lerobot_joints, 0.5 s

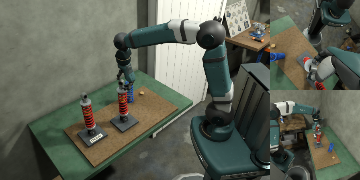R joints 32 10 99 70 -165, 449 -271 302, 41 -44 -80, -54 58 -61, 36, tips 15 21 124, 21 72 125, 4 72 125. Torso joints 609. Base. Camera 477 624 928, -8 -79 -60, -99 12 -2
{"j1.pos": 32.0, "j2.pos": 10.3, "j3.pos": 99.3, "j4.pos": 70.2, "j5.pos": -164.7, "grip.pos": 37, "thumb_x.pos": 14.8, "thumb_y.pos": 21.2, "thumb_z.pos": 124.4, "index_x.pos": 21.1, "index_y.pos": 71.8, "index_z.pos": 125.3, "middle_x.pos": 4.0, "middle_y.pos": 71.9, "middle_z.pos": 125.5, "t1.pos": 609.4, "forward.pos": 0.0, "left.pos": 0.0, "turn_left.pos": 0.0}

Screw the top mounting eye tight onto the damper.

{"j1.pos": 32.4, "j2.pos": 10.0, "j3.pos": 99.5, "j4.pos": 70.2, "j5.pos": -170.5, "grip.pos": 27, "thumb_x.pos": 14.8, "thumb_y.pos": 26.2, "thumb_z.pos": 124.4, "index_x.pos": 21.1, "index_y.pos": 66.8, "index_z.pos": 125.2, "middle_x.pos": 4.0, "middle_y.pos": 66.9, "middle_z.pos": 125.5, "t1.pos": 609.4, "forward.pos": 0.0, "left.pos": 0.0, "turn_left.pos": 0.0}
